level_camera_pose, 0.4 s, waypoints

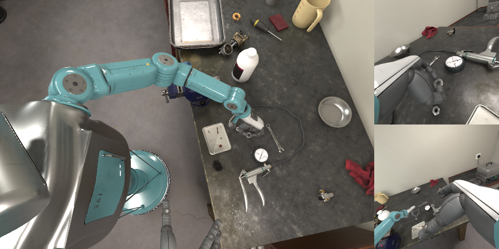R 7 478 -70, 22 61 76, 92 14 -37, 96, tips 15 -12 123, 21 106 124, 4 106 125. L 266 901 195, -4 93 -38, -99 0 11, 10, tips 18 -29 107, 18 -63 108, 6 -45 63. Camera 939, 0 97 26, 100 0 0
R502620233522561576592514463096t500500500i500500500m500500500 L566725299496593462401500511010t500500500i500500500m500500500

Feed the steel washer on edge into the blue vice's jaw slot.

R502610233 L566716299497592461401501510000t500496498i501507497
